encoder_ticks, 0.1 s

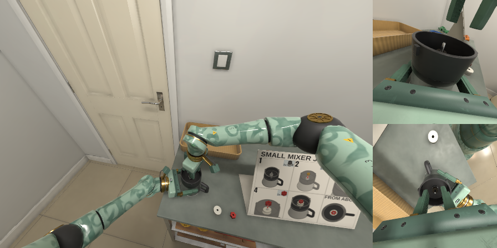R joints 88 12 -108 93 -122 85 0, 415 -16 158, 0 -1 -100, -85 52 0, 30. L joints 22 20 -49 68 139 -45 81, 431 -7 51, 27 -94 -20, -96 -28 1, 94. Torso joints 423. Base. Head 3 40. Camera 125 5 670, 76 4 -64, 5 -100 0
3046,2186,819,3104,663,3014,2044,30,2296,2270,1490,2820,3635,1539,2974,94,423,0,0,2048,2083,2503

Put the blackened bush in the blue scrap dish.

3010,2145,812,3020,659,2988,2022,30,2296,2271,1490,2822,3634,1540,2974,84,423,0,0,2048,2084,2504
